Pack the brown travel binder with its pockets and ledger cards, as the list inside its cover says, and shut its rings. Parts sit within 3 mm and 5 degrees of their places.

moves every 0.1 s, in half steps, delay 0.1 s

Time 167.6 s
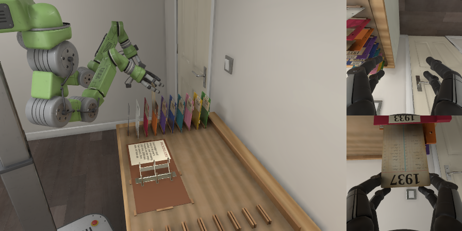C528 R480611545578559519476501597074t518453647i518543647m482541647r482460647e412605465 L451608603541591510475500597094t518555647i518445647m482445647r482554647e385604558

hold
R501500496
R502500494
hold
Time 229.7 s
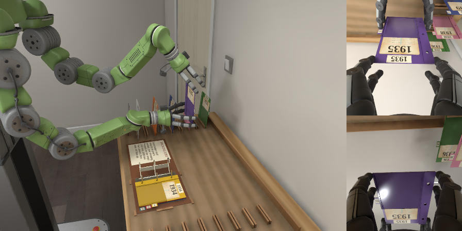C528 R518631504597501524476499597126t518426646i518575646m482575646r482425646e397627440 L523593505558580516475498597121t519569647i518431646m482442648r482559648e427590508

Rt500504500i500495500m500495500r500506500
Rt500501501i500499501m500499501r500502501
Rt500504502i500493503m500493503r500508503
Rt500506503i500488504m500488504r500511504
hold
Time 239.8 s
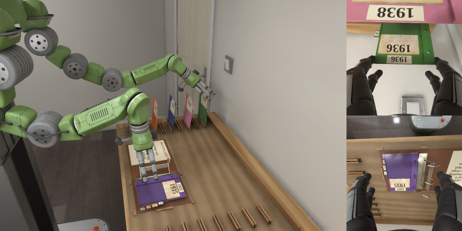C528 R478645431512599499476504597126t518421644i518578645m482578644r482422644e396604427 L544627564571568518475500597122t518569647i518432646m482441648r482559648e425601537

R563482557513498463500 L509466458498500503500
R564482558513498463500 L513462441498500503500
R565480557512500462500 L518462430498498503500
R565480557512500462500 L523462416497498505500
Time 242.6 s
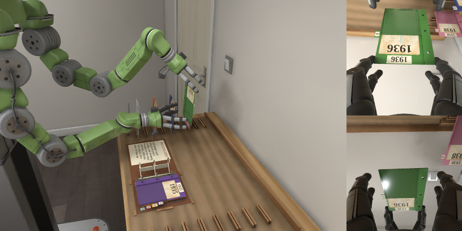C528 R508631501597501525475501597126t518423645i518578645m482578645r482422645e389631434 L522593505565574516474502597122t518569647i518432646m482441648r482559648e423595508

R520496506499500509500t500501500i500498501m500497501r500502501
R524494507499500509500t500498500i500501500m500502500r500499500
R522496507499500509500
R514496507500500507500
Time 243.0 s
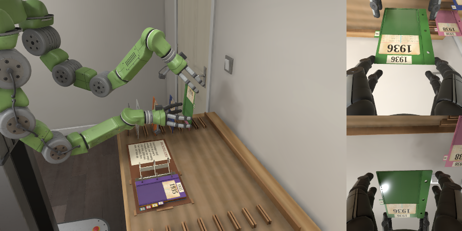C528 R513630502597506525475500597126t518425646i518576646m482575646r482425646e392629437 L523593505565574517474500597122t518569647i518432646m482441648r482559648e424595508

R508498506499500504500
R503496502
hold
R498498499
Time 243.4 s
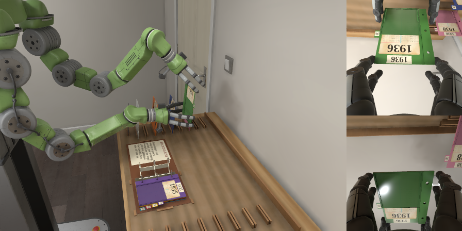C528 R515630503596509525475500597126t518424646i518576646m482576646r482424646e394628439 L522593505565574517474500597122t518569647i518432646m482441648r482559648e424595508

hold
Rt500505501i500496501m500496501r500503501
Rt500507501i500491501m500494501r500508501
Ri500489501m500491500r500511501
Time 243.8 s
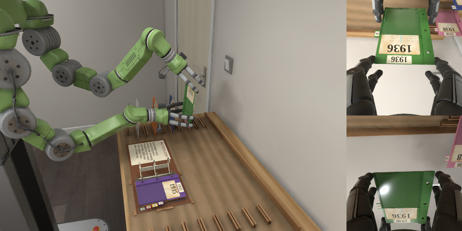C528 R515630503596509525475500597126t518427647i518574646m482573647r482426646e394628439 L522593505565574517474500597122t518569647i518432646m482441648r482559648e424595508

R497498501t500504500i500495500m500496500r500505500
Rt500499500m500500501 Lt500495501i500506501
Rt500503502i500493503m500494503r500508503
Rt500507503i500488504m500488504r500512504
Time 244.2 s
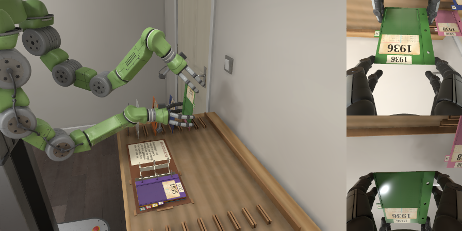C528 R515630503596509525475500597123t518429647i518569646m482570647r482431646e394628439 L522593505565574517474500597122t518569646i518432646m482441648r482559648e424595508

Rt500507502m500489502
Rm500491502r500512503
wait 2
Lt500498501i500503501
Lt500499500i500499500
Lt500501500m500499500r500501500
Lt500501500i500498500m500498500r500502500
Lt500502500i500498500m500497500r500503500
Lt500503500i500497500m500496500r500504500
Lt500506499i500494499m500489499r500512499
Lt500504500i500496500m500489499r500511499
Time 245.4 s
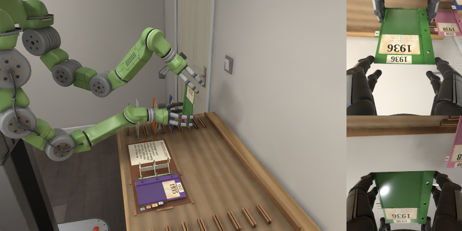C528 R515630503596509525475500597121t518431647i518568647m482568647r482431647e394628439 L522593505565574517474500597126t518572646i518428646m482437648r482562648e424595508

Li500499500m500491498r500508498
Li500501501m500496499r500503499
Lt500499500r500502499
hold
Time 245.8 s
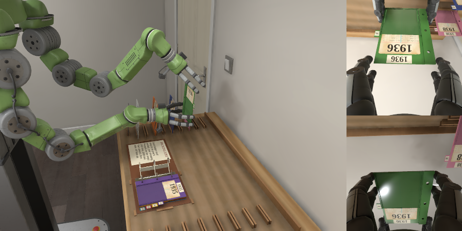C528 R515630503596509525475500597121t518431647i518568647m482568647r482431647e394628439 L522593505565574517474500597126t518576646i518424646m482425646r482574646e424595508

R497502498 L497494501i500501500
R495506497 L496488502
R495512487499500504500 L487484508
R494516474497500512500 L476486517501502503500e500506507
R493516457495500518500 L458500530
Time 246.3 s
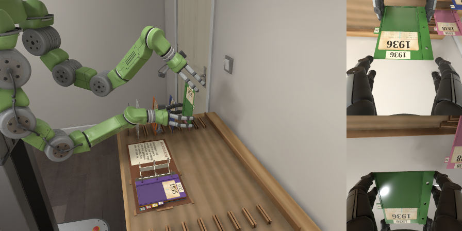C528 R515632502596510525475499597121t518431647i518568647m482568647r482432647e394628438 L522591505565574517474500597126t518575646i518425646m482425646r482575646e424594508

R492508444494500527500 L439520543499500504500
R492502434492502533500 L426538551499500509500
R490498433491500535500 L421544555499500509500
R491500431490500537500e504484491 L419548558497498508500
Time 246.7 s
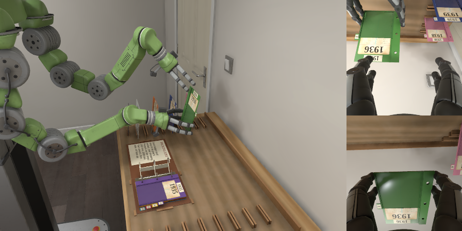C528 R514635491593528524475499597121t518431647i518568647m482568647r482432647e391624434 L511594513562576516475500597126t518575646i518425646m482425646r482575646e418601512

R493500432490500537500 L419550558497498508500
R495498433490500537500 L420550557499500509500
R496500432491500538500 L420550557499500509500
R492500429491502538500 L425550560499500509500
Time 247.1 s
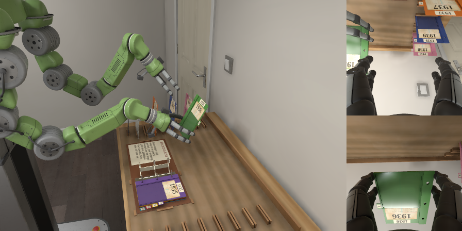C528 R512636476582553521475500597121t518431647i518568647m482568647r482432647e392621432 L494605525559580515475500597126t518575646i518425646m482425646r482575646e406611519

R490500430490502537500 L433552563499500509500
R480504430490500537500 L443552565
R467512431490500537500 L459552567
R452520431490502537500 L472544559
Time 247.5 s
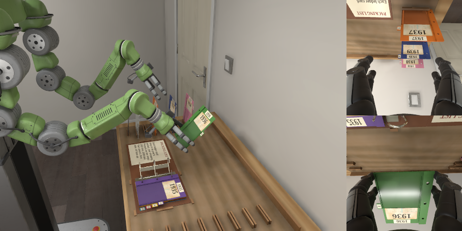C528 R509637461566573517475500597121t518431647i518568647m482568647r482432647e398615431 L481615538555582514476500597126t518575646i518425646m482425646r482575646e393619525

R438526431490502537500 L483530542
R429530430490502539500 L491516523
R426530430490502539500 L494506508
R426532430490500537500
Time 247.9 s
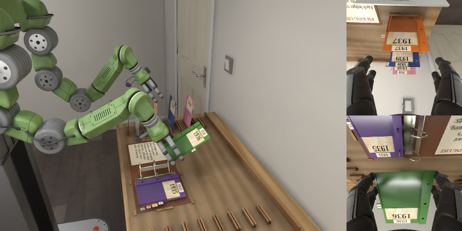C528 R497642447544589512475500597121t518431647i518568647m482568647r482432647e397612429 L477623547555583514475500597126t518575646i518425646m482425646r482575646e387623528

R426534430490500537500
R429536434490502537500
R436538442491502535500
R447544457491500530500
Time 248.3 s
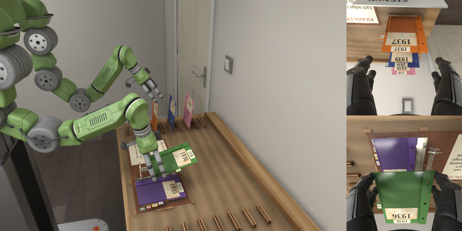C528 R482649433520598505475500597121t518431647i518568647m482568647r482432647e395609427 L477623548555583514475500597126t518575646i518425646m482425646r482575646e387623528

R461548471491500523500
R474542485494502515500
R485530494497502508500
R493518500
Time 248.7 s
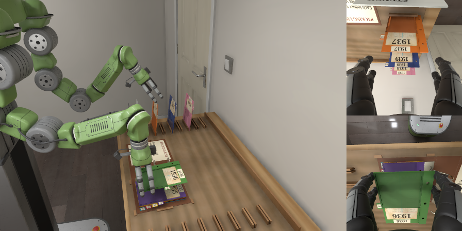C528 R473659426503600501476500597121t518431647i518568647m482568647r482432647e395609426 L477623548555583514475500597126t518575646i518425646m482425646r482575646e387623528

R497508501499500502500
hold
R497498501
Rr500513503
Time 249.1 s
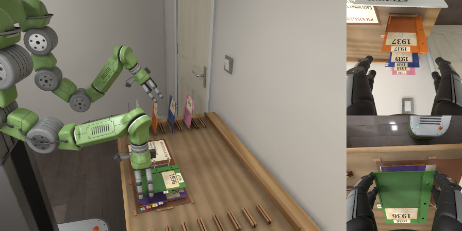C528 R472661426501600500476500597121t518431647i518568647m482568647r482432647e395609426 L477623548555583514475500597126t518575646i518425646m482425646r482575646e387623528

L502502501t500502499i500498499m500498499r500502499
R500500500 L506506502499500502500
R500504500501500498500 L511516505
R500508500 L515526506
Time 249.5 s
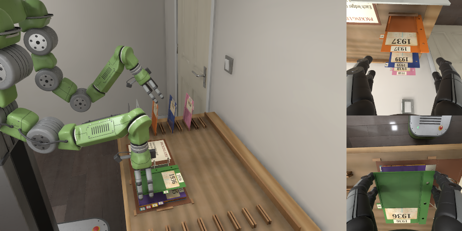C528 R472661426501600500476500597121t518431648i518568647m482568647r482432647e395609426 L478624548554583514475500597126t518577645i518423645m482424645r482576645e387623528

R498512499 L514534505
R498514499502498501500 L506536502
R497518501 L499530502
R497522501 L496520499
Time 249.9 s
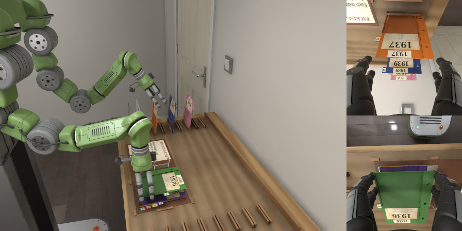C528 R473664426501600501475499597121t518431648i518568647m482568647r482432647e395610426 L481631549554583514475500597126t518577645i518423645m482423645r482576645e387625528

R497522501 L496510499
R498520499
R498518499
R497512501
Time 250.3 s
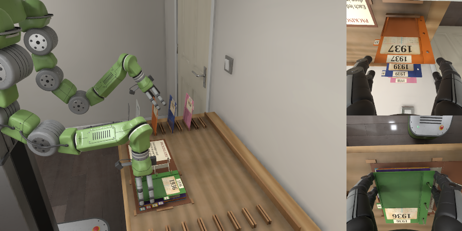C528 R472669426501600501475499597121t518431648i518568647m482568647r482432647e395612426 L480633549554583514475500597126t518577645i518423645m482423645r482576645e385626528

R497506501
hold
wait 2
Rt500503501i500495501m500496501r500507502 Lt500491502i500504502m500507502r500496502
Rt501500500i500500501m500500501r500500501 Lt500485502i500510502m500512502r500490502
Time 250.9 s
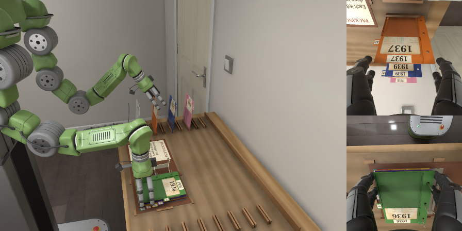C528 R472670426501600501475499597121t518431647i518568647m482568647r482432647e394613426 L480633549554583514475500597126t518577645i518423645m482423645r482576645e385626528

Rt500499500i500501500m500501500r500499500 Li500511502m500511501r500489501
Rt500498500i500501500m500501500r500498500 Lt500496500i500511501m500504500r500489500
Rt500498500i500501500m500502500r500498500 Lt500505500i500500501m500503499r500496499
Rt500497500i500502500m500502500r500497500 Lt500501501i500504501m500502500r500499500
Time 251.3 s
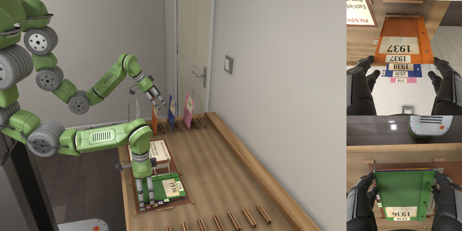C528 R472670426501600501475499597125t519429647i518570647m482570647r482430647e394613426 L480633549554583514475500597121t518567646i518430646m482435647r482564647e385626528

Rt500497499i500504499m500503499r500496499 Lt500496502i500506502m500505501r500498501
Lt500496501i500508502r500497502
Ri500503499m500502499 Lt500494501i500509502m500504501r500496501
hold
